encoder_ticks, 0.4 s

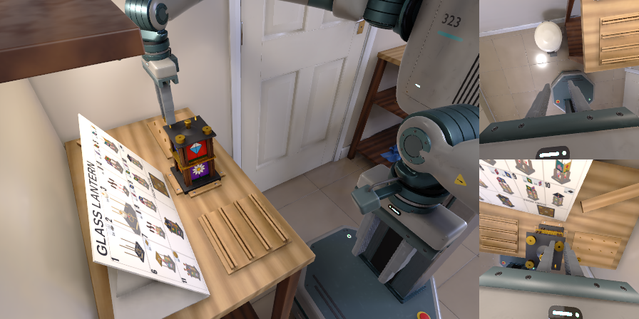R joints 98 59 -101 99 93 -85 35, 601 -407 209, 0 0 -100, 7 -100 0, 23. L joints 88 38 -94 138 85 -88 104, 406 140 178, 0 0 -100, 6 -100 0, 46. Torso joints 755. Base. Camera 719 265 630, -33 -67 -66, -90 45 -1
3158,2723,901,3173,3106,1080,2447,23,3050,2479,976,3614,3013,1050,3226,46,755,0,0,2048

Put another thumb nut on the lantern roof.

3155,2724,900,3174,3103,1083,2448,13,3050,2479,976,3614,3013,1050,3226,46,755,0,0,2048
